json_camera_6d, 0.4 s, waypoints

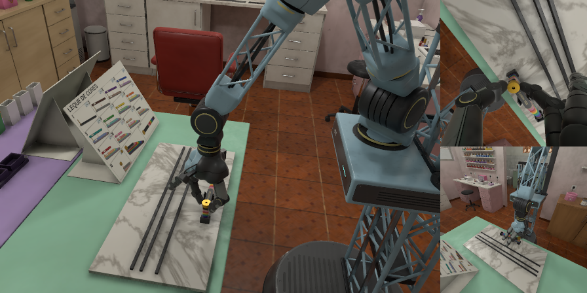R -39 157 1001, -6 83 55, -73 -41 54, 23, tips 0 -24 176, 30 114 166, 0 22 178, -30 115 165. Camera 778, 5 -83 -56
{"arm": {"position": [-0.039, 0.157, 1.001], "rotation": [-0.676, 0.373, -0.635, -0.735, -0.409, 0.541], "gripper": 0.023, "thumb": [0.000, -0.024, 0.176], "index": [0.030, 0.114, 0.166], "middle": [0.000, 0.022, 0.178], "ring": [-0.030, 0.115, 0.165]}}

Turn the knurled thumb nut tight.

{"arm": {"position": [-0.040, 0.156, 1.002], "rotation": [0.084, 0.559, -0.825, -0.995, -0.003, -0.104], "gripper": 0.026, "thumb": [0.000, -0.027, 0.176], "index": [0.030, 0.114, 0.166], "middle": [0.000, 0.023, 0.178], "ring": [-0.030, 0.117, 0.163]}}
